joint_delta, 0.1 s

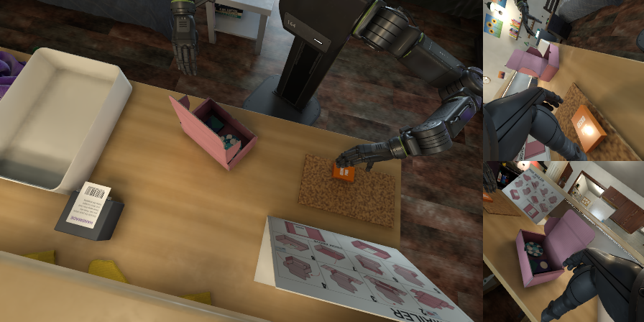R joints 101 65 -86 116 93 -54 17, 505 -172 170, 9 18 -98, 78 60 18, 77, tips 13 -6 105, 17 84 106, 3 85 106, -11 85 102, -23 84 88. L joints 126 106 -118 118 106 -61 -62, 408 401 72, 36 12 -93, -42 91 -4, 81, tips 13 11 103, 18 -89 104, 4 -90 105, -11 -90 102, -23 -88 86. Torso joints 543. Base. Camera 815 220 711, -28 -15 -95, -63 77 6

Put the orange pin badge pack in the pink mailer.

R500500500500500500500499t500501500i500500500m500500500r500500500l500500500 L477496461489494552469500t500498501i500501500m500503500r500502500l500500500 B500500500
